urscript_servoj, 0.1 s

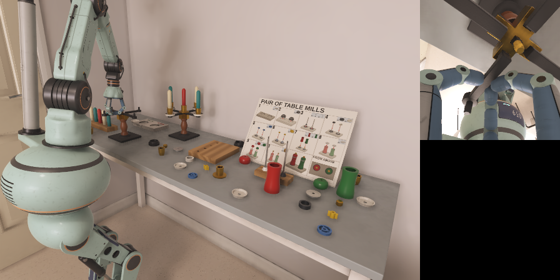R joints -39 17 119 -2 44 127, 281 256 142, -12 -1 -99, 5 -100 0, 8, tips 0 -17 132, 6 7 129, -8 6 130. Torso joints 266. Base. Camera -415 -940 475, 74 58 -33, 63 -78 3
servoj([-0.6720, 0.2910, 2.0687, -0.0322, 0.7681, 2.2147])
rq_move(240)
set_thumb([0.000, -0.017, 0.132])
set_index([0.006, 0.007, 0.129])
set_middle([-0.008, 0.006, 0.130])
set_torso([0.266])
set_base([0.000, 0.000, 0.0000])

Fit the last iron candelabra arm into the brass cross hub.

servoj([-0.6652, 0.2989, 2.0650, -0.0186, 0.7702, 2.1988])
rq_move(255)
set_thumb([0.000, -0.004, 0.123])
set_index([0.002, -0.004, 0.121])
set_middle([-0.009, -0.004, 0.127])
